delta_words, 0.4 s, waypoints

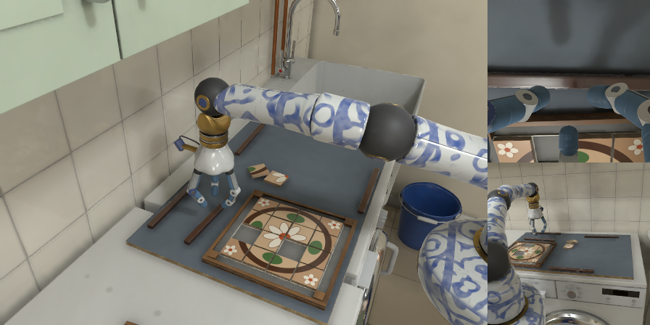R -57 579 725, -1 100 -1, 86 2 52, 38, tips 0 -27 146, 23 13 147, -23 13 146. Base. Camera 651, 1 55 83, 100 -2 0

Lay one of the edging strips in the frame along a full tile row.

R down 9 ccw 23 close 1t500500501i500500500m500500500 B500500500
